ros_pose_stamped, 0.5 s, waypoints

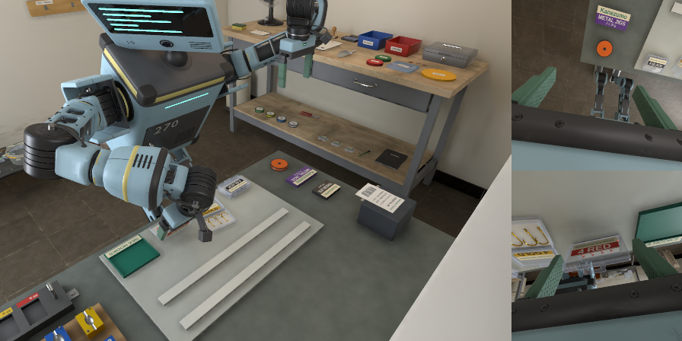R 469 -266 64, -51 0 -86, 0 -100 -1, 96. L 429 227 318, 0 0 -100, 0 -100 0, 110. Base. Camera 1045 -602 687, -56 60 -57, 72 69 2
right_pose: {position: {x: 0.4689, y: -0.2663, z: 0.0641}, orientation: {x: -0.965, y: -0.003, z: 0.262, w: 0.002}}
right_gripper: {position: 0.0963}
left_pose: {position: {x: 0.4294, y: 0.2274, z: 0.3176}, orientation: {x: -1.000, y: 0.000, z: 0.000, w: 0.000}}
left_gripper: {position: 0.1100}
base: {forward: 0.0000, left: 0.0000, turn_left: 0.000}

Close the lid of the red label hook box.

right_pose: {position: {x: 0.4721, y: -0.2660, z: 0.0649}, orientation: {x: -0.925, y: -0.002, z: 0.379, w: 0.002}}
right_gripper: {position: 0.0843}
left_pose: {position: {x: 0.4294, y: 0.2276, z: 0.3171}, orientation: {x: -1.000, y: 0.000, z: 0.000, w: 0.000}}
base: {forward: -0.0001, left: 0.0000, turn_left: 0.000}
